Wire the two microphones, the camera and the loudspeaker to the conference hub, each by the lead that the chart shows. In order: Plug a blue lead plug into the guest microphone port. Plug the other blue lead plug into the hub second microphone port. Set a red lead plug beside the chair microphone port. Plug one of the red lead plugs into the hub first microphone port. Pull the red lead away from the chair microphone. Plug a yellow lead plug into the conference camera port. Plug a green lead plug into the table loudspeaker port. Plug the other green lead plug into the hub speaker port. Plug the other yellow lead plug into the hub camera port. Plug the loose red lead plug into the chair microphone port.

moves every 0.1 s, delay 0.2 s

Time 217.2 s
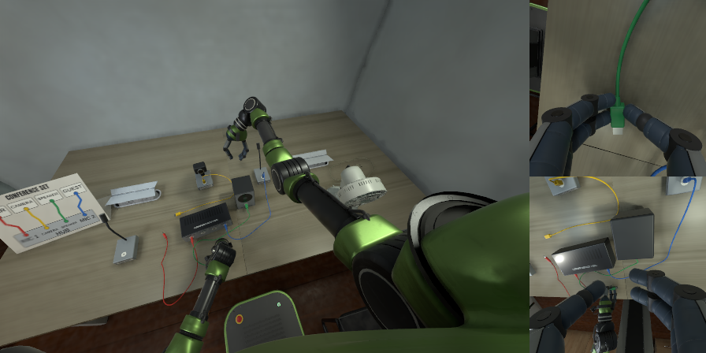C551 R469649401487596476596518520026t500478646i512521647m488521646e523608337 L457734311502600496455504589009t500514644i512489646m488487647e443659215

L500466499
L500473499
L500483499
L500491499
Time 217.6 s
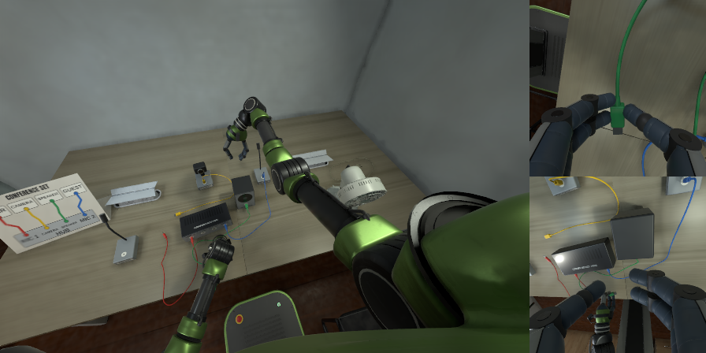C551 R469649401487596476596518520026t500478646i512521647m488521646e523608337 L457722311502600496455504589009t500514644i512489646m488487647e443659213

hold
hold
hold
L505500500500499500500
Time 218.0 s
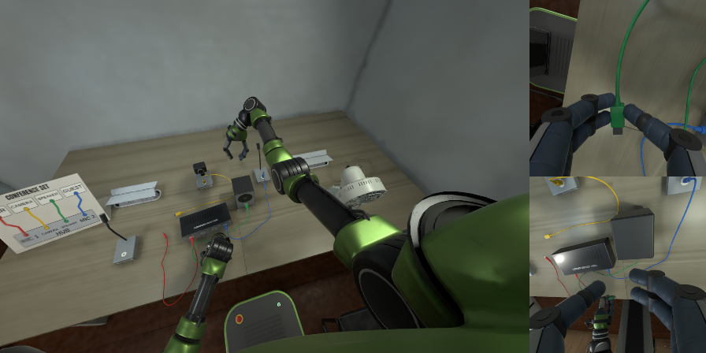C551 R469649401487596476596518520026t500478646i512521647m488521646e523608337 L457719311502600496455505589009t500514644i512489646m488487647e443659213

L511500499501497499500
L520500499502494498500
L528500498502491498500
L537500498502488497500
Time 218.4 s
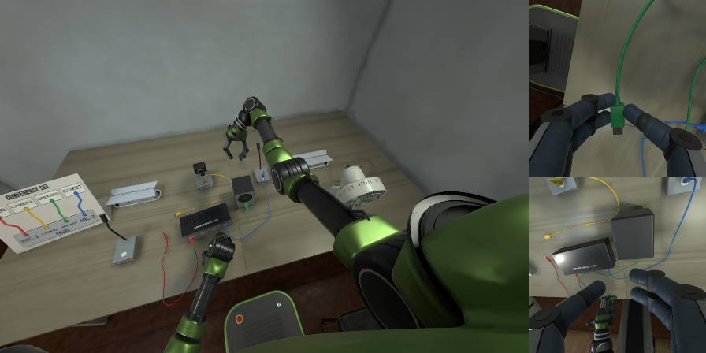C551 R469649401487596476596518520026t500478646i512521647m488521646e523608337 L460719311503600497452504588009t500514644i512489646m488487647e442659214

L544500498503486497500
L547500499504484496500
L545500499504482496500
L536499501504479496500
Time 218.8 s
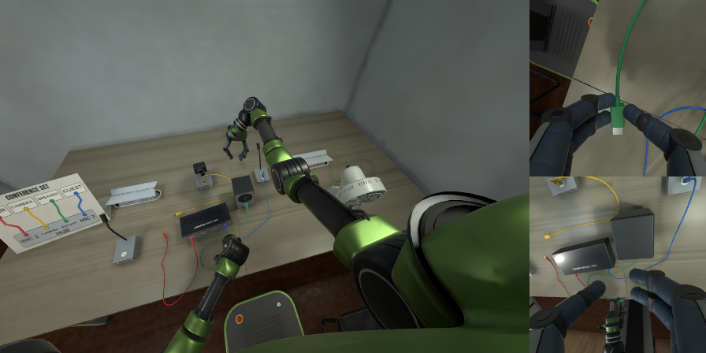C551 R469649401487596476596518520026t500478646i512521647m488521646e523608337 L475719310507600501439503579009t500514644i512489646m488487647e442659219

L525498503504476497500
R500501498 L509498506505472497500
R498503496501500499500 L497498508506468497500
R495509493501502499500 L486497511507465498500
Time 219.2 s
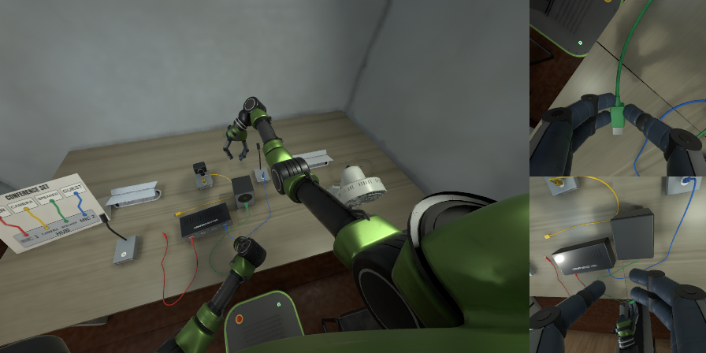C551 R469649401487596476596518520026t500478646i512521647m488521646e523608337 L485719312509599509419502558009t500514644i512489646m488487647e445660225

R492516489502504498500 L480497512507463499500
R488525484501507497500 L475498513506465499500
R485533480500510497500 L472499513504467499500
R482538478498512498500 L467501513502471499500
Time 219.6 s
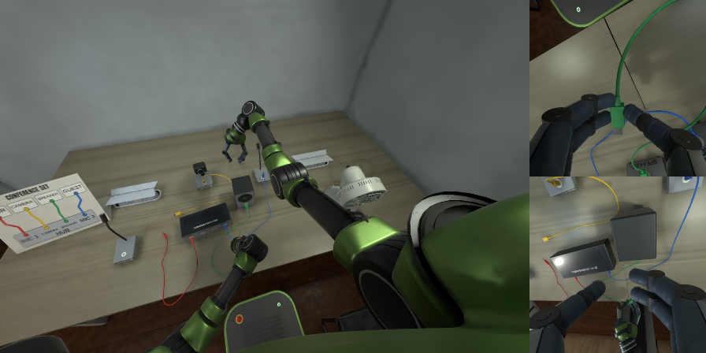C551 R467655398488597478598515516026t500478646i512521647m488521646e522614333 L479718317505598521402501518009t500514644i512489646m488487647e447660228

R481541477497514498500 L462502513501475499500
R480543477497514499500 L457504513499480499500
R480543476497514499500 L454506513497483499500
R479543476498514499500 L454507514495486499500
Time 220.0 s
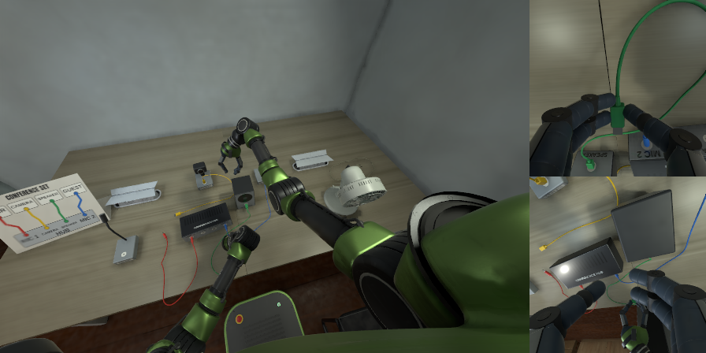C551 R460669391487596477599513500026t500478646i512521647m488521646e521624325 L465719322499597523401503485009t500514644i512489646m488487647e448660232

R479542475500514499500 L456509514494489499500
R479542474502513499500 L460511514493493498500
R480541474503513500500 L466513513492497497500
R480542474504513501500 L474513512492501497500
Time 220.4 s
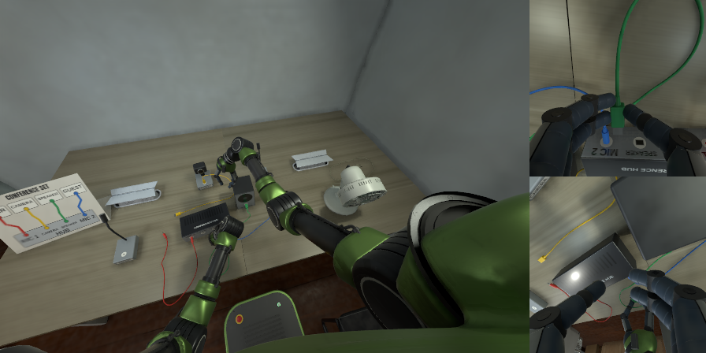C551 R452685382485596478598511482026t500478646i512521647m488521646e520633316 L449723327499599516404504471009t500514644i512489646m488487647e449659239

R481541475505513502500 L481512510492504497500
R485538478505512502500 L488510508494504498500
R488532482505510502500 L493507505495503498500
R492524487504508502500
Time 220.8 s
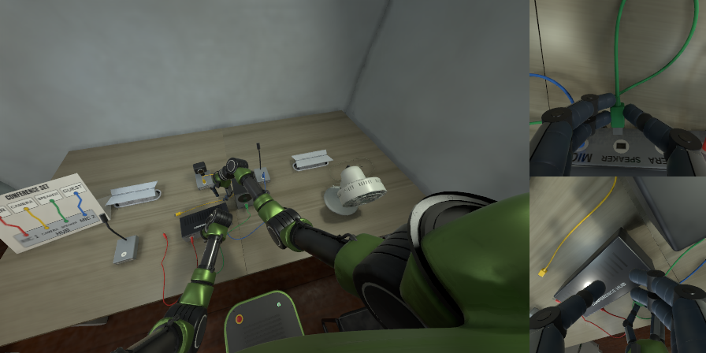C551 R445700374481597485594514468026t500478646i512521647m488521646e521641305 L442728331503600506404505473009t500514644i512489646m488487647e449658247

R495516491503506502500 L499501500499501500500
R498508495
hold
R500500499
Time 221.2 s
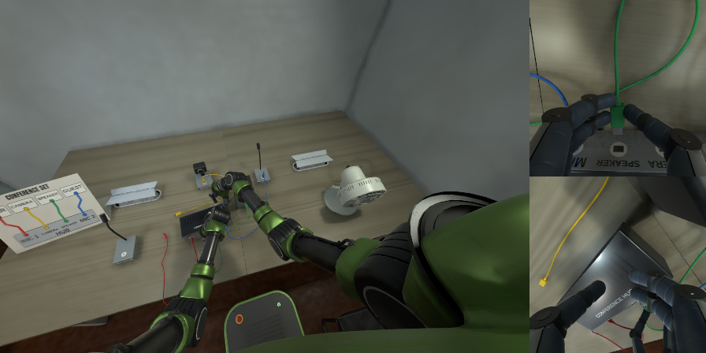C551 R443707371478597491591517461026t500478646i512521647m488521646e522644300 L441729332504600503403505474009t500514644i512489646m488487647e448657249

hold
hold
R500506498 L500498502
R499513498 L499497504501500501500
R498521497 L498496506501499501500
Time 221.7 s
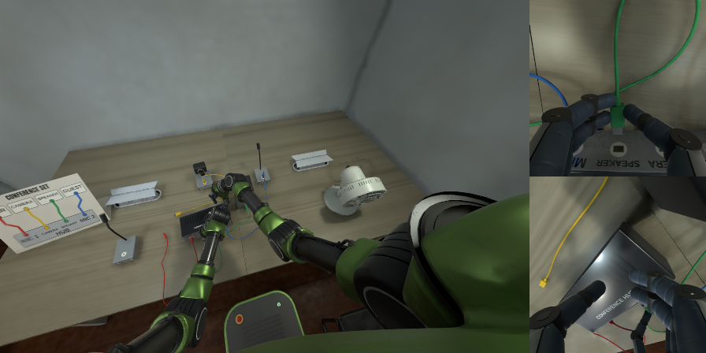C551 R443707371478597491590517461026t500478646i512521647m488521646e522644300 L441729332504600503403505474009t500514644i512489646m488487647e448657249

R497524497 L498495507501499502500
R498523497 L497496508501499502500
R499519498 L497497508501499502500
R500514499 L498500507
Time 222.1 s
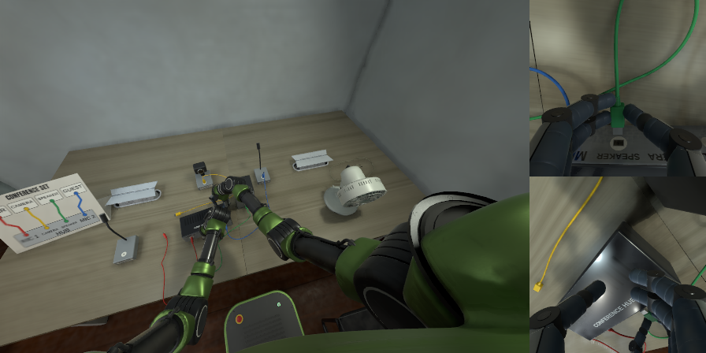C551 R442715370478597491590517461026t500478646i512521647m488521646e520643301 L440727334502600504404503474009t500514644i512489646m488487647e449657251

R500510499 L498503507
R501509498 L498504507
Ri500502502 L497504507
Ri500503503 L497502506
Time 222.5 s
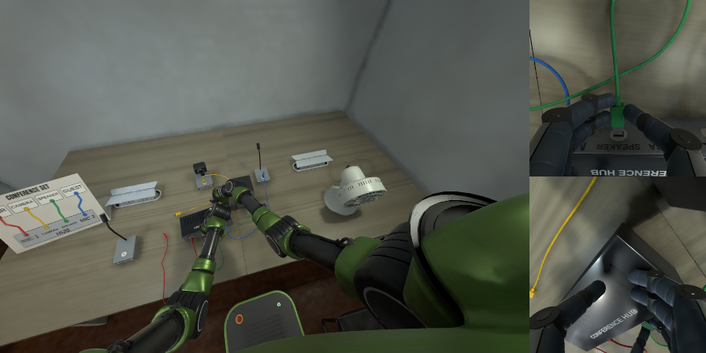C551 R441719371478597491590517461025t500478646i512519645m488521646e519642303 L438728337501600505404502473009t500514644i512489646m488487647e448656255

Ri500504504 L497500505
Ri500505504 L498499504
hold
Ri500506505
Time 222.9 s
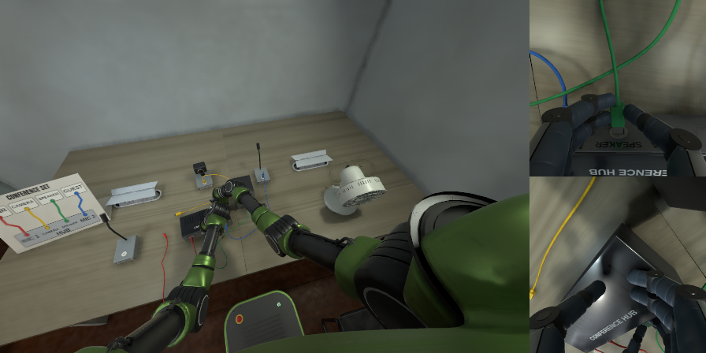C551 R441719371478597492590517460025t500478646i512519644m488521646e518641304 L438729339501600505404502473009t500514644i512489646m488487647e448655258

hold
R500507498499500501500i500507505
hold
Ri500508505
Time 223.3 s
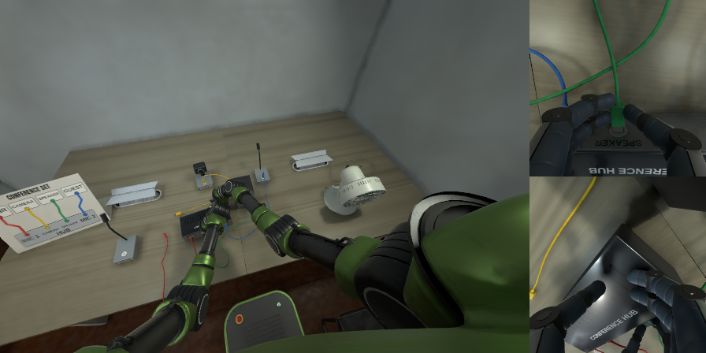C551 R441719372478597492590517460025t500478646i512519645m488521646e518641304 L437729340501600505404502473009t500514644i512489646m488487647e448655258

L499499502501500500500t500489496i500508497m500510496
R501509497 L498499504501500499500t500483492i500514494m500515493
Ri500508504 L496499507501501498500t500482492m500516493
L495499510
Ri500509504 L495499510502502498500t500482492
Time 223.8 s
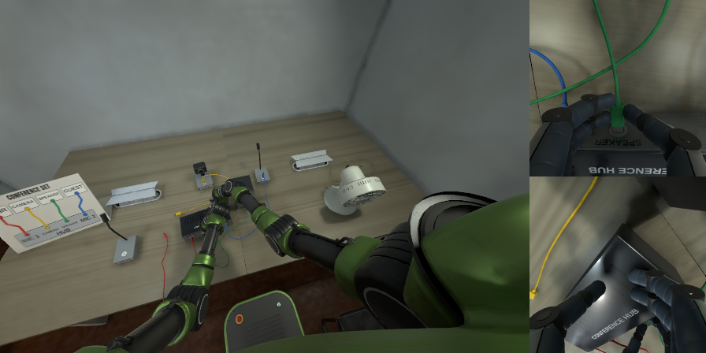C551 R440718372478597492590517460026t500478646i512520646m488521646e518641304 L437729340502600505404503473008t500513644i512489646m488487647e448655258

L496500509m500517493
Ri500510504 L497500508
L499500506
L500498505
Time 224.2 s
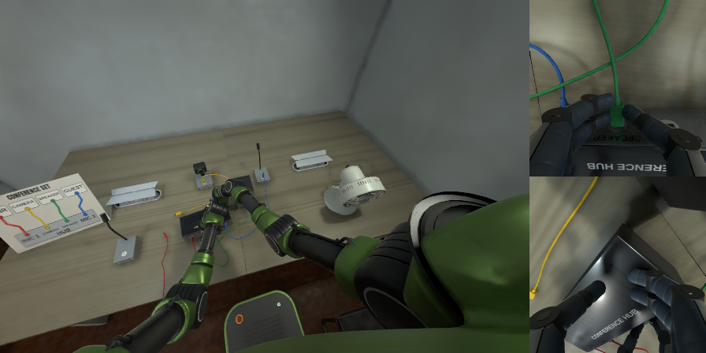C551 R440718372478597492590517460026t500478646i512520646m488521646e518641304 L436729342504600506403505475008t500513644i512489646m488487647e447655260

Ri500511504 L499497505
L498496504
L498497504
Ri500511504 L498499504i500515493m500517492
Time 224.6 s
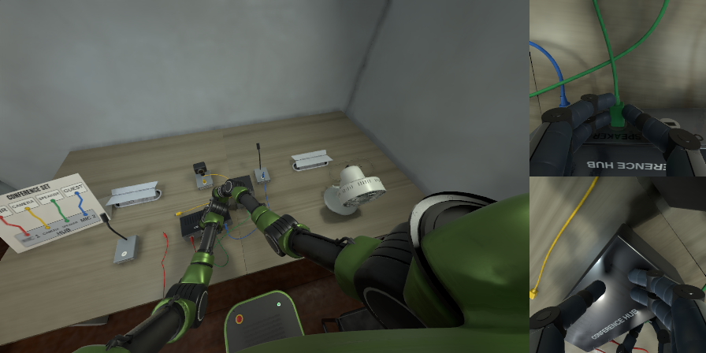C551 R440718372478597492590517460026t500478646i512520646m488521646e518641304 L436729342504600506403505475008t500513644i512489646m488487647e447655259

L499499502
L500499501
Ri500512504 L501499499
L502499498
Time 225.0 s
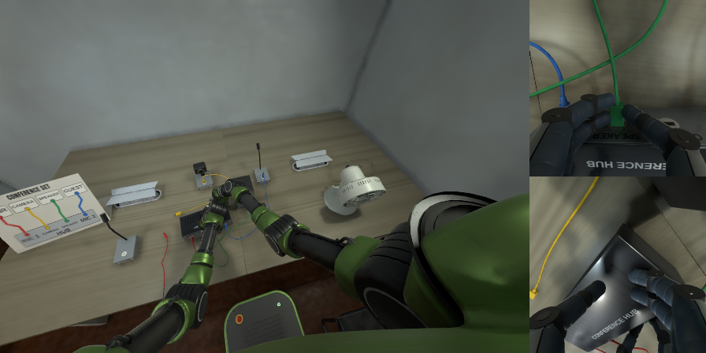C551 R440718372478597492590517460026t500478646i512520646m488521646e518641304 L436729342504600506403506475008t500513644i512489646m488487647e447655259

hold
hold
L501499498
hold
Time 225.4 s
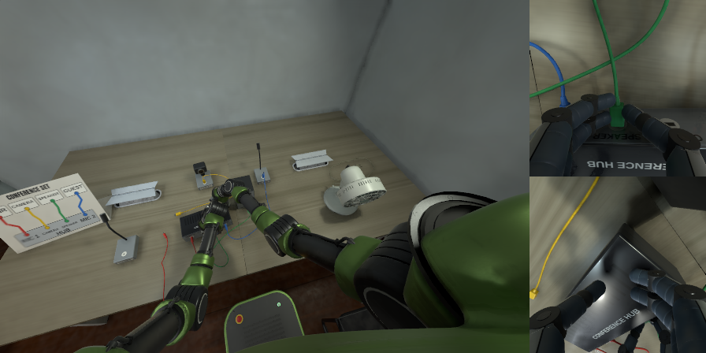C551 R440718371478597492590517460026t500478646i512521646m488521646e518641304 L437729341504600507403506475008t500513644i512489646m488487647e448655258

hold
Lt500485493i500513494m500515493
Lt500494497i500504497m500506496
Lt500505501i500493500m500496499
Lt500509502i500490501m500492500
Lt500510502i500490501m500492500
Lt500506501i500494501
Lt500502500i500498500m500498500
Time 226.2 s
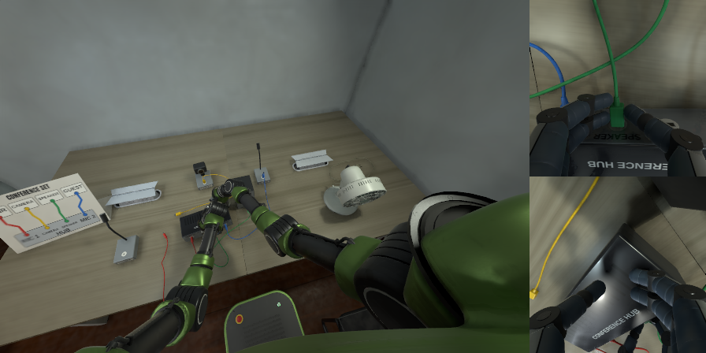C551 R440718372478597492590517460026t500478646i512521646m488521646e518641304 L437728341504600507403506475020t500519645i512482646m488482646e448655257

hold
R503508497i500512504 L500498500
R503505497 L500495500
R503498497 L500490498
R504489497 L501483497501500500500
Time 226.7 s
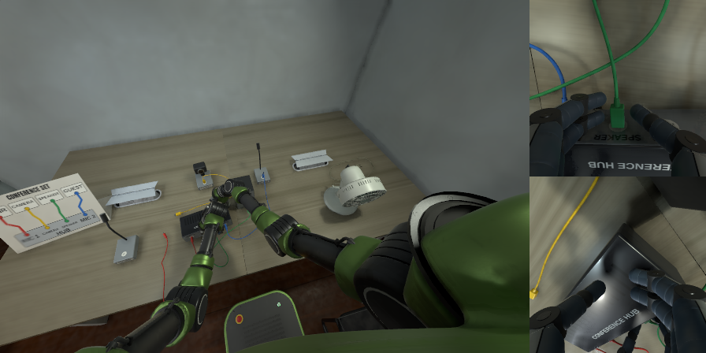C551 R441718372478597492590517460026t500478646i512521646m488521646e518641304 L437728341504600507403506475027t500523646i512479646m488478646e448655257

R504477498 L501473495503500500500
R504463498 L502463494506500501500
R503452499i500494498 L502454492510500501500
R502446499i500490497 L502448492514500501500
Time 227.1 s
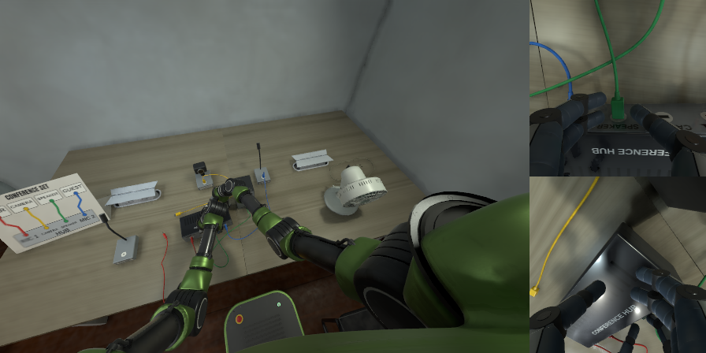C551 R442713370478597491590517460031t500478646i512531650m488521646e521644299 L437721339504600509403506475027t500523646i512479646m488478646e448656251

R501446499 L502445493517500501500
R501450499i500495498 L502444494518500502500
R501459499 L502446494517500502500
R501470500 L502452494515500501500
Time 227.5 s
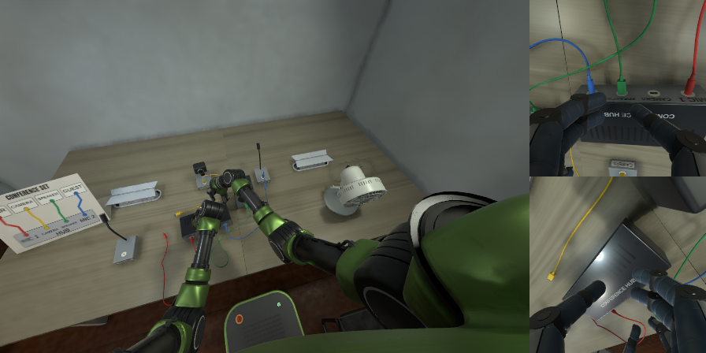C551 R442695371477597491590517460027t500478646i512523647m488521646e522645299 L438703338503596526403509476027t500523646i512479646m488478646e447659240

R501482500 L501461495513500501500
L501472497509500501500
R501497499 L501483498506500501500
L501492499
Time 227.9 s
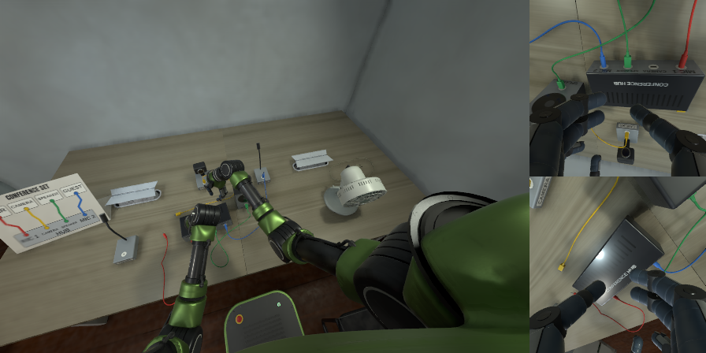C551 R442685371478597491590517460026t500478646i512522647m488521646e522644300 L438686336501590543403512478027t500523646i512479646m488478646e447660233

hold
hold
hold
B500503500
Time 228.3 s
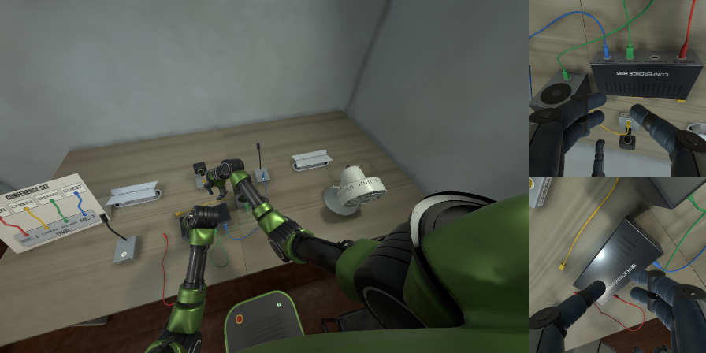C551 R442685371478597491590517460026t500478646i512522647m488521646e522644300 L438683336501589546403512479027t500523646i512479646m488478646e447660232

B501509501
B503519502
B505529503
B506539503
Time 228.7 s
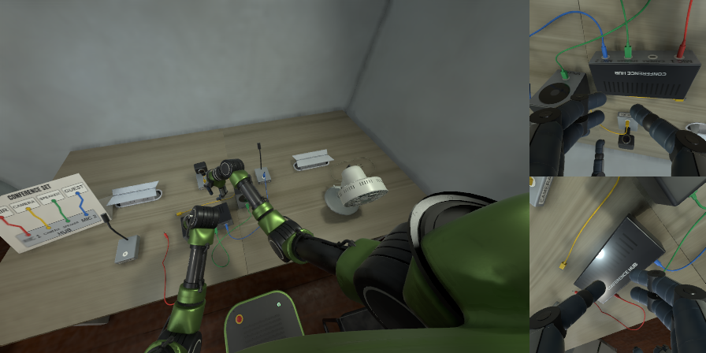C551 R441684370477597491590518460026t500478646i512522647m488521646e520644299 L437683336500589546403511479027t500523646i512479646m488478646e445660232

B507547504
B508553505
B509558506
B509561506
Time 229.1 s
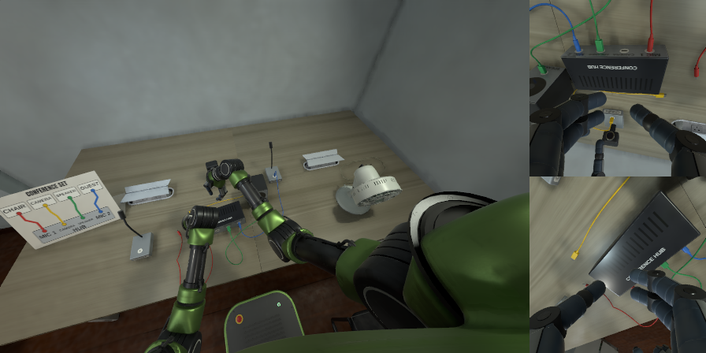C551 R442685370478597491590517460026t500478646i512522647m488521646e521644299 L438683336501589546403512479027t500523646i512479646m488478646e447660232

R500499499 B509563506
B509563506
B509561506
B509557506
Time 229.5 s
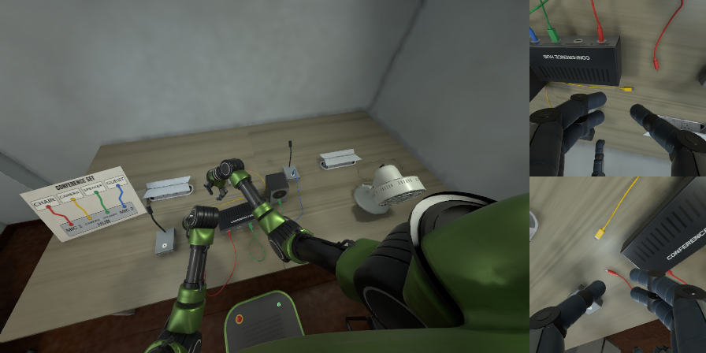C551 R442685370478597491590517460026t500478646i512522647m488521646e522644299 L438683336501589546403512479027t500523646i512479646m488478646e447660232

B508553505
B507546504
B506538503
B504529503
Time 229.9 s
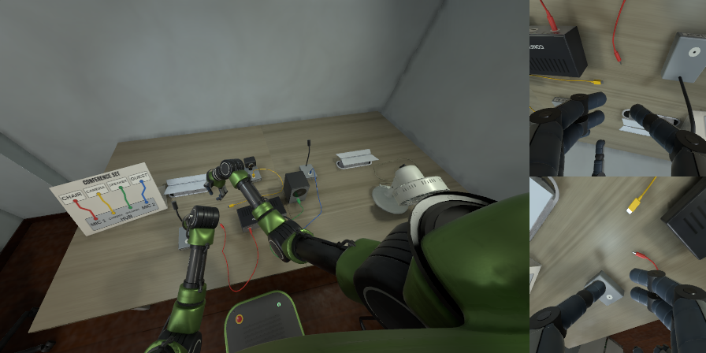C551 R443685371478597491590517460026t500478646i512522647m488521646e523644300 L439683336501589546403512479027t500523646i512479646m488478646e448660233

B503520502
B501509501
hold
hold
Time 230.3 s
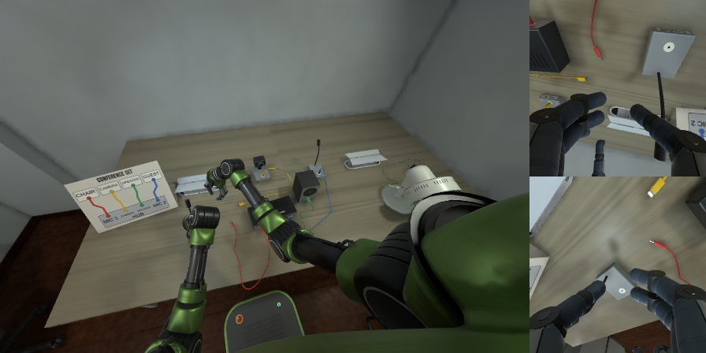C551 R443685371478597491590517460026t500478646i512522647m488521646e524645300 L439683336501589546403512479027t500523646i512479646m488478646e449660233

hold
hold
hold
hold
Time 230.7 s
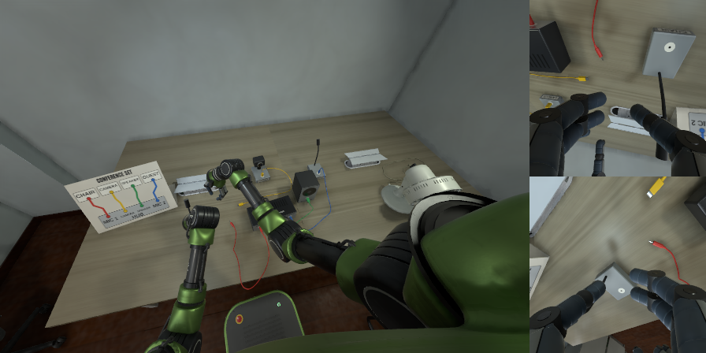C551 R442685370477597491590517460026t500478646i512522647m488521646e521644299 L438683336501589546403512479027t500523646i512479646m488478646e446660232

hold
hold
hold
R501503499e499503501 L501503499e500503501
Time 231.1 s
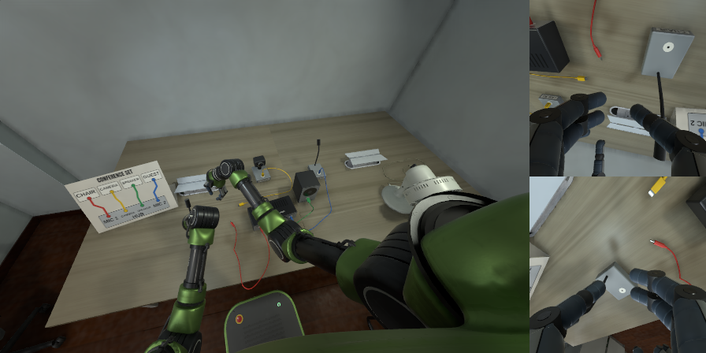C551 R442685371478597491590517460026t500478646i512522647m488521646e522644300 L438683336501589546403512479027t500523646i512479646m488478646e447660233

R500510499e499510501 L500510499e500511501
R500519499e499518501 L500519499e500519501
R500525499e500523501 L500525499e500524501
R501526499e500525501 L501526500e500525501
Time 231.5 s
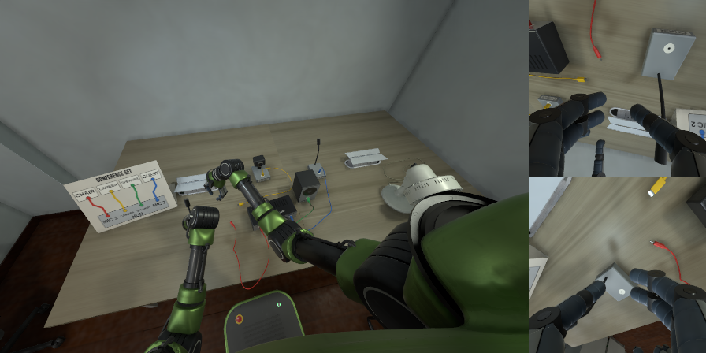C551 R442685371478597491590517460026t500478646i512522647m488521646e522644300 L438683336501589546403512479027t500523646i512479646m488478646e447660233

R501522499e499524501 L501522499e500525502
R501514499e499517501 L501514499e500518502
hold
hold
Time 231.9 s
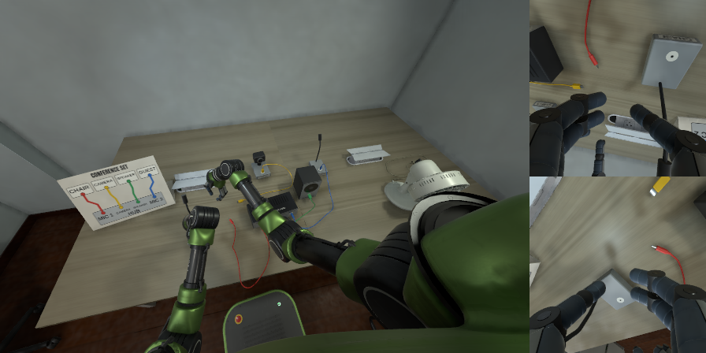C551 R442685370478597491590517460026t500478646i512522647m488521646e522644299 L438683336501589546403512479027t500523646i512479646m488478646e447660232

hold
R502501499503497499500
R504503500506493497500
R507505500512486495500
R509507500518479492500
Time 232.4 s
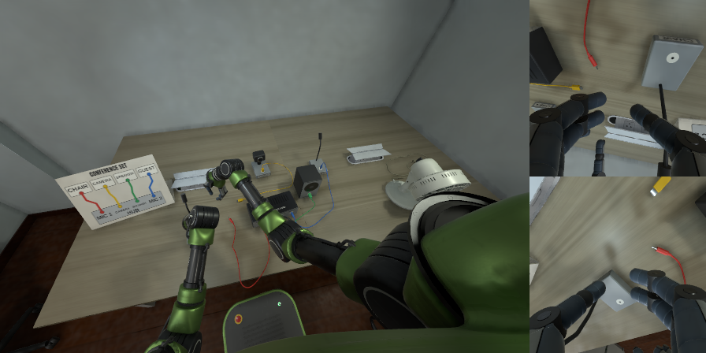C551 R442685371479597492591517462026t500478646i512522647m488521646e522645299 L438683336501589546403512479027t500523646i512479646m488478646e447660233

R511509501523473490500
R512508503527468489500
R511507506529466488500
R510505508530465488500
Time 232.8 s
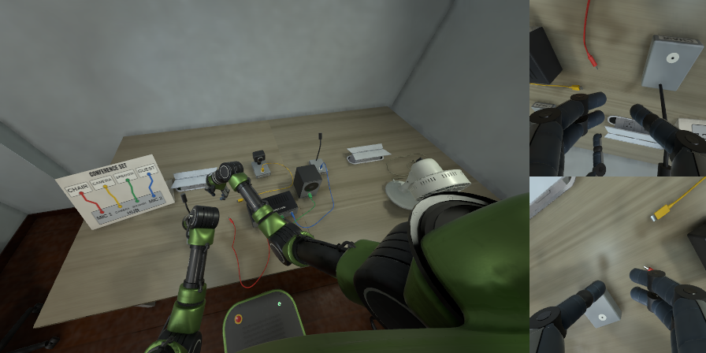C551 R446688372488599510599513491026t500478646i512522647m488521646e523647296 L438683336501589546403512479027t500523646i512479646m488478646e447660233

R509502511530464488500
R508501512529463488500
R505498513529463487500
R504497513528463487500
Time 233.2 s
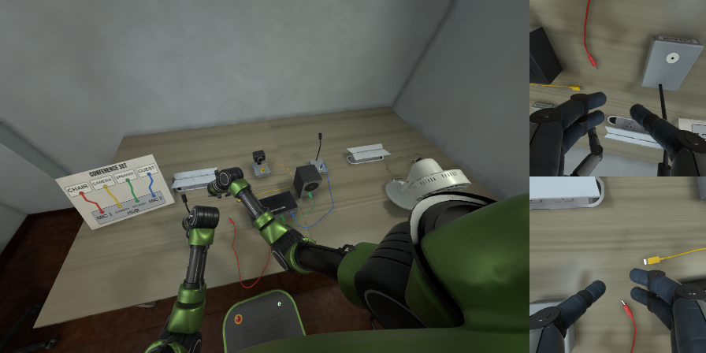C551 R450689376491590542593492536026t500478646i512522647m488521646e525649292 L438683336501589546403512479027t500523646i512479646m488478646e447660233

R502495514528463487500
R502495514528463487500
R502496514527463487500
R502496513527463486500
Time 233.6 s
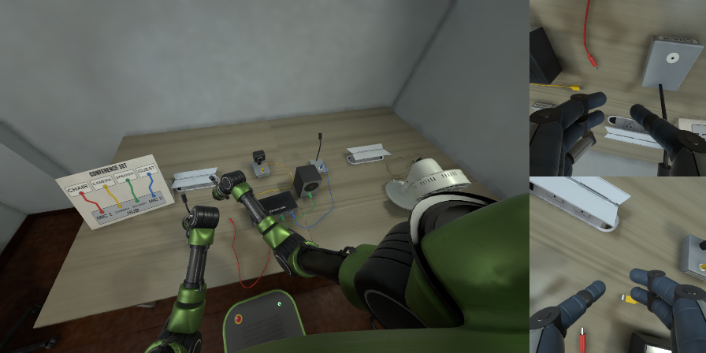C551 R450688382479574564565461565026t500478646i512522647m488521646e527651290 L438683336501589546403512479027t500523646i512479646m488478646e447660233

R502496513526462485500
R502498511526462485500
R504499511525462484500
R505501509524462483500
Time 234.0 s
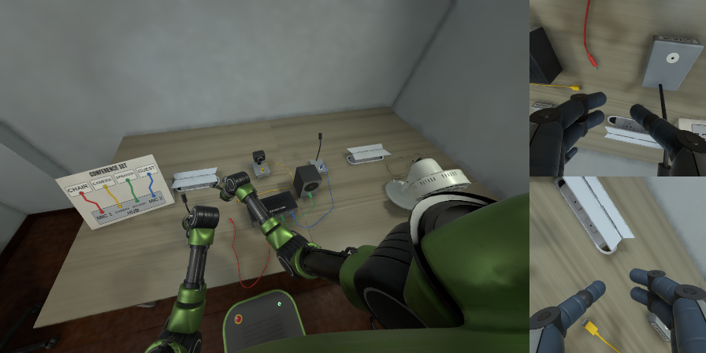C551 R450687387458556572523430568026t500478646i512522647m488521646e529651290 L438683336501589546403512479027t500523646i512479646m488478646e447660233

R506503508523461482500
R507506507522461482500
R508508505521461482500
R509510503520461481500
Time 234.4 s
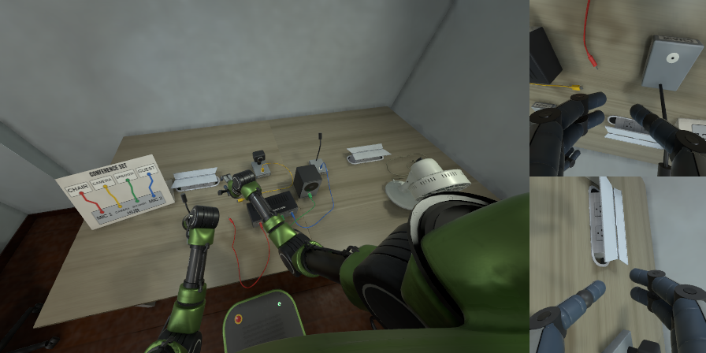C551 R452687390437547561478413544026t500478646i512522647m488521646e531651292 L438683336501589546403512479027t500523646i512479646m488478646e447660233

R510512501519460480500
R512513500518460480500
R512514498518460480500
R513515496517460479500
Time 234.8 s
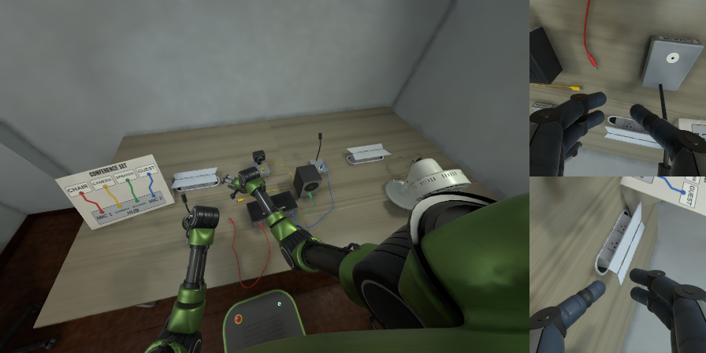C551 R454691391423551538446416503026t500478646i512522647m488521646e531649296 L438683336501589546403512479027t500523646i512479646m488478646e447660233

R513516495516460479500
R513515495516459479500
R514516494515459479500
R514514495515459479500
